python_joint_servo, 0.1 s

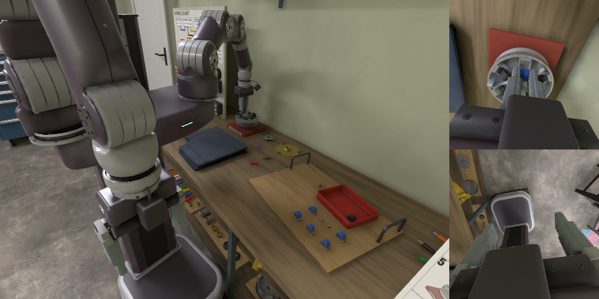R joints -3 15 26 114 0 25 3, 375 -170 236, 0 0 -100, 0 -100 0, 94. L joints 114 59 22 57 0 43 55, -148 652 111, 1 0 -100, 17 99 0, 14. Torso joints 796. Base. Camera 627 -252 555, -61 60 -51, 70 72 1
right.servo_j([-0.054, 0.254, 0.461, 1.989, 0.001, 0.438, 0.053])
right.gripper.move(0.094)
left.servo_j([1.996, 1.032, 0.379, 0.987, 0.008, 0.746, 0.967])
left.gripper.move(0.014)
torso.move(0.796)
base.move(0.000, 0.000, 0.000)

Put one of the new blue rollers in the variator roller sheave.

right.servo_j([-0.055, 0.254, 0.461, 1.989, 0.001, 0.438, 0.054])
left.servo_j([1.993, 1.056, 0.379, 0.973, 0.008, 0.736, 0.969])
left.gripper.move(0.000)
